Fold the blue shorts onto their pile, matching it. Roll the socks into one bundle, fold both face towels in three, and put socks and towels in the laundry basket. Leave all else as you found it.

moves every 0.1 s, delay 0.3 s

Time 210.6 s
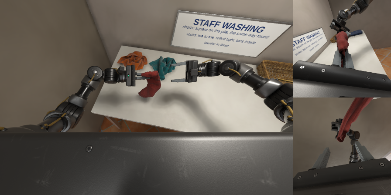C563 R534623347400503494506572431072e630601291 L506630347600500501501548412006e413628289 E500563

R499499500500500500500
R500499500
hold
hold
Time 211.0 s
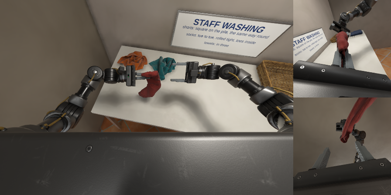C563 R534623348400500499500571429075e629604289 L506630347600500501501548412006e413628289 E500563

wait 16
R499501500
R493505499 L500500500503500500500
R487509499e488513501 L500500500506500500500
R483512498e483517501 L499500500510501500500
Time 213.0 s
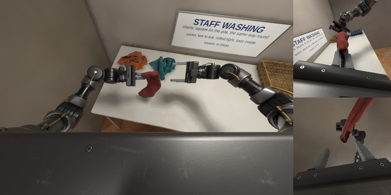C563 R534623348400500499501571430075e629604289 L506630347600500501501548412006e413628289 E500563

R483512499e482517501 L499499500512501500500
R483510499e485513502 L499499501512500500500
R484509499e488510502 L500500500512500500500
R484506498499500500500 L500500500511500500500
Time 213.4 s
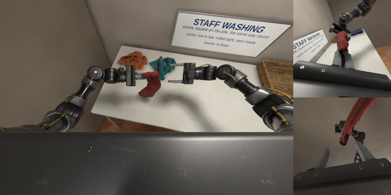C563 R530627348400500499501571430075e624609289 L506631347600500501501556417006e412627290 E500563

R485504499 L500500500509500500500
R484502499 L500500500505500500500
R483501499
R482500500 L500499500501500500500
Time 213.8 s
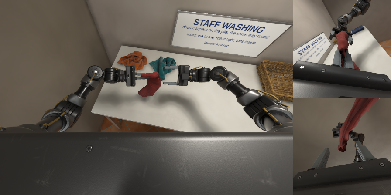C563 R524630348400500499501571429075e619612290 L506630347600500501501568427006e411626290 E500563

R482500500
R482500500
R483500500
R484500500
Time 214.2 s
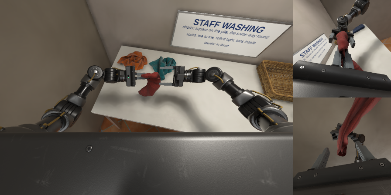C563 R517630347400500499501570429075e615614291 L506630347600500501501571429006e411626290 E500563

R487500500
R490500500
R493499500
hold
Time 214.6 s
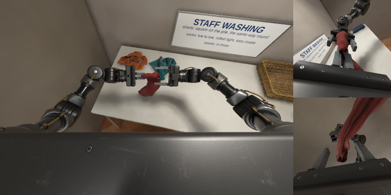C563 R511631347400500499501570429075e611616293 L506630347600500501501571429006e411626290 E500563

hold
R500500499
R500500499500500500485
hold
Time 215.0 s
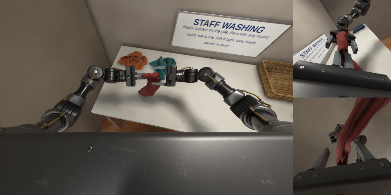C563 R508630348400500499501570429075e610617293 L506630347600500501501571429006e411626290 E500563

R499500500
hold
hold
hold
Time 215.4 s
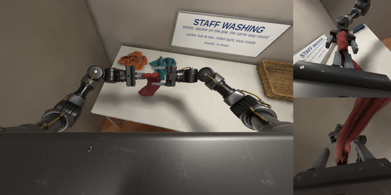C563 R508630347400500499501570429061e610617293 L506630347600500501501571429006e411626290 E500563

R500500500500500500485
hold
hold
hold
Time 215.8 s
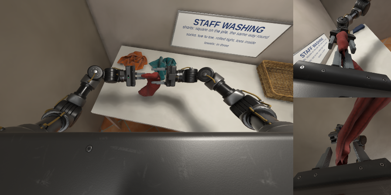C563 R508630347400500499501570429046e610617293 L506630347600500501501571429006e411626290 E500563

R499500500500500500485
hold
hold
hold
R500499499500500500485
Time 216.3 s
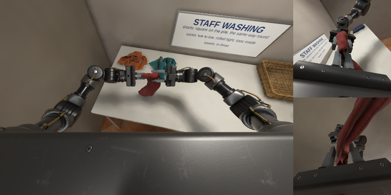C563 R508631347400500499501570429030e610617293 L506630347600500501501571429006e411626290 E500563

hold
hold
R500500500500500500497
hold
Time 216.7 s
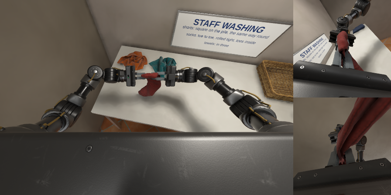C563 R508630347400500499501570429015e610617293 L506630347600500501501571429006e411626290 E500563

hold
R500500500500500500494
R500500500500500500494
hold
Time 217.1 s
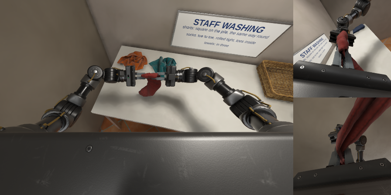C563 R508630347400500499501570429013e610617293 L506630347600500501501571429006e411626290 E500563

hold
hold
hold
hold
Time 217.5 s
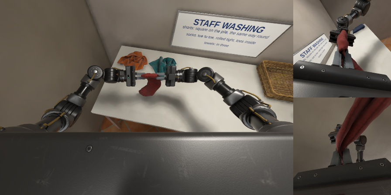C563 R508630347400500499501570429006e610617293 L506630347600500501500571429006e411626290 E500563

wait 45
R499500500511500500500 L500500499510500500500
R499500500522500500500 L500500499521500500500
R500499500529500500500 L500500499528500500500
R500499500532500500500 L501500499531500500500
R500499500534500500500e507492504 L500500500533500500500
R500500500535500500500 L500500500535500500500
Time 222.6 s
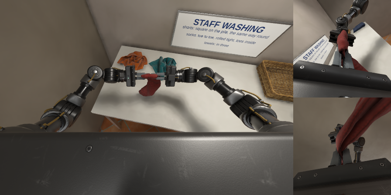C563 R507631347400500499501582442006e611616293 L506630347600500501500582442006e410626290 E500563

R500500501536500500500 L500500500537500500500
R500499500538500501500 L500500499538500500500
R499499500540500501500 L500500499540500500500
R500500500541500500500 L500501499540500500500
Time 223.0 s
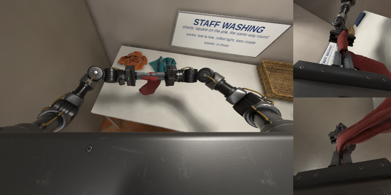C563 R508630347400500499500599483006e613613295 L506630347600500501500599483006e407624291 E500563

R500499500542500500500 L500500500541500500500
R500499500542501500500e506490505 L500500500542500500500
R499499500543500501500 L500500500543500501500
R500500500543500500500 L500500499543500501500
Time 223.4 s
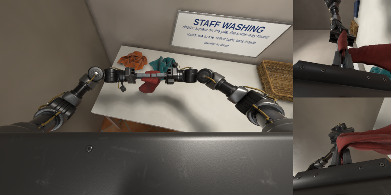C563 R508630347400500498500593536006e615610297 L506630347600500501500594535006e404622292 E500563

R500500500543500500500 L500500500543500500500
R500500500543500500500 L500500500543500500500
R500500500542500501500 L500500500542500500500
R500500500541500501500 L500500500541500500500
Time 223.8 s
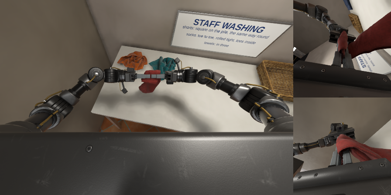C563 R508631347400500498499560580006e616607298 L506631347600500501499560580006e401620293 E500563

R500499500541500500500 L500500500540500500500
R500499500540500500500 L500500499539500500500
R500500499538500500500 L500500499538500501500
R500500500537500501500 L500500500537500501500e493491506
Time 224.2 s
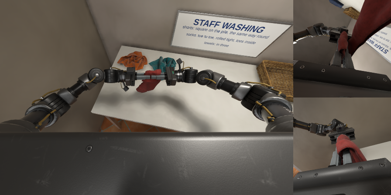C563 R508631348400500499499508600006e617604300 L506630347600500501499508600006e399617295 E500563

R500500500534500501500e502492505 L500500500534500500500
R500500500532500500500 L500500500532500500500
R500499500531501500500 L500499500531500500500
R500499500528501500500 L500500499528500500500
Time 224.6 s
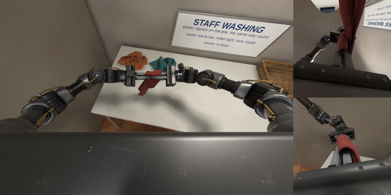C563 R508630347400500498499459591006e618602302 L506630347600500501499459591006e396614297 E500563

R500500499518500500500 L500500499518500500500
hold
hold
hold
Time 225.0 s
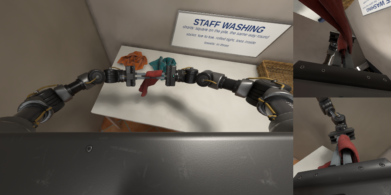C563 R508630347400500499499427569006e618600303 L506630347600500501499427569006e395612297 E500563

hold
hold
hold
hold
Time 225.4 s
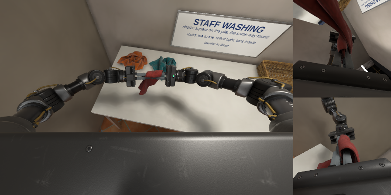C563 R508630347400500499499425566006e618600303 L506630347600500502499425567006e395612297 E500563

hold
hold
hold
hold
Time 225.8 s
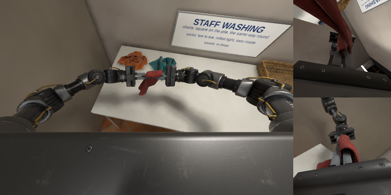C563 R508630347400500499499425567006e618600303 L506630347600500502499425567006e395612298 E500563

hold
hold
hold
hold
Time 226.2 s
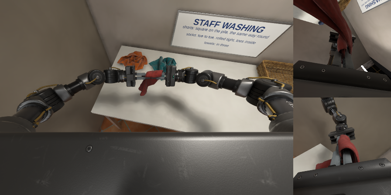C563 R508630347400500499499425567006e618600303 L506630347600500502499425567006e395612298 E500563

hold
hold
hold
hold
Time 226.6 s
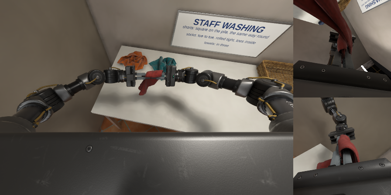C563 R508630347400500499499425567006e618600303 L506630347600500502499425567006e395612298 E500563

hold
hold
hold
hold
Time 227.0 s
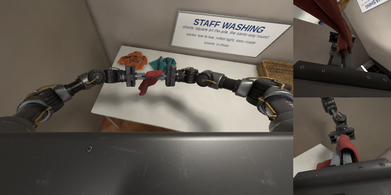C563 R508630347400500499499425567006e618600303 L506630347600500502499425567006e395612298 E500563

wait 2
R499500500504500503500 L500500500504501503500
R499501500508500507500 L500501500507501506500
R499502500511501509500 L500501500510501509500
R500502500512501510500 L500502500512501510500
R500501500513502510500 L500501500513502510500
R499502499514502511500 L500502499514502511500
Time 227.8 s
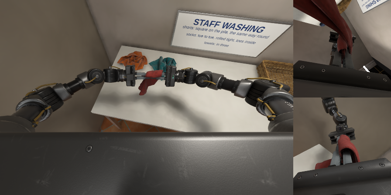C563 R507631347400495499503421562006e616603302 L506631347600505501503422562006e394609299 E500563

R499502499514503512500 L500502499514503512500
R499502500514503512500 L499502500515503512500
R499502500515504512500 L500502500515504512500
R499502500515505512500 L499502500514505512500
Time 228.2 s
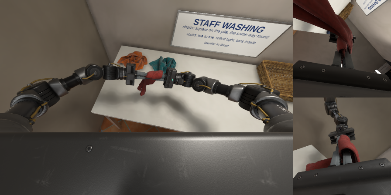C563 R507631347402481499516413547006e612609300 L506631347598519501516413548006e392604303 E500563

R499501500514505512500 L500501500514506512500
R499501500513506512500 L499501500513506512500
R499501500512506511500 L500501500512505511500
R499502499512506510500 L499502499511505510500
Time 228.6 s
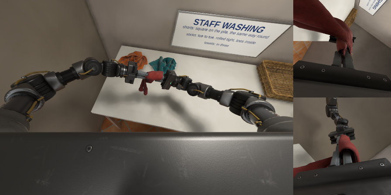C563 R507632347406466499532410529006e604617297 L506632347594534501532410529006e392597308 E500563

R499502500511505509500 L499501500511506509500
R498501499509505509500 L499501499509506508500
R499500500 L500500500506503506500
R499501499502502502500
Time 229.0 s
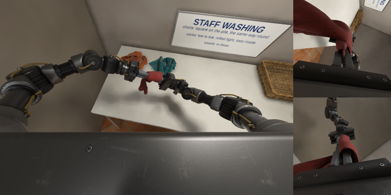C563 R507633347412453499546412511006e596623294 L506632347588547501546412512006e393591312 E500563

R500500500
hold
L500500500
hold
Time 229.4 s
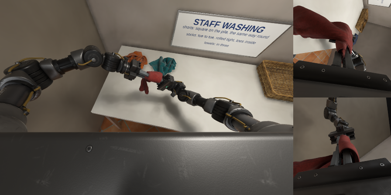C563 R507633347415448499552415504006e593625293 L506633347585553501553415504006e394589313 E500563

hold
hold
hold
hold
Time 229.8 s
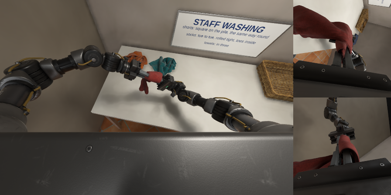C563 R507633347415448500552415504006e593625293 L506633347585553501553415504006e394589313 E500563

hold
hold
hold
hold
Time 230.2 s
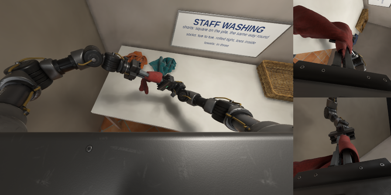C563 R507633347415448500552415504006e593625293 L506633347585553501552415504006e394589313 E500563

hold
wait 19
R500499500508504500500 L501500500507505499500
R500499500515508500500 L501499500514509499500
R500499500520511500500 L501499500520512499500e499493503
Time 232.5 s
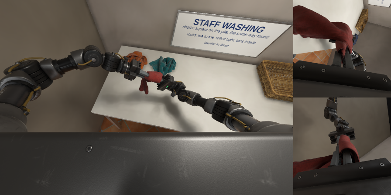C563 R507633347415448500552415504006e593625293 L506633347585553501552415504006e394589313 E500563

R500499500522513500500 L500500500522513499500
R500499499523514500500 L500500500523514499500
R500499499524515500500 L500500500524515500500
R500499500525515500500 L500500500526515500500
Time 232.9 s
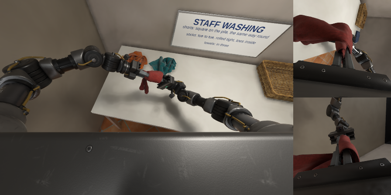C563 R507633347415448499551417478006e592625294 L506633347586551501550416478006e393587314 E500563

R500500500527516499500 L500500500527515500500
R500499500528516499500 L500500500528516499500
R500499500528517500500 L500500500528517499500
R500499500528517500500 L500500500528517499500
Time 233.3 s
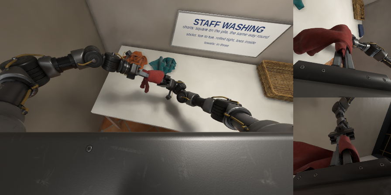C563 R507633347414449499542430442006e591625295 L506632347586551501542430442006e393585315 E500563

R500500499529517500500 L500500500529517500500
R500499499530517499500 L500500500529517499500
R500499499529517500500e488500503 L500500500529517499500
R500499500529516500500 L500500500529516499500
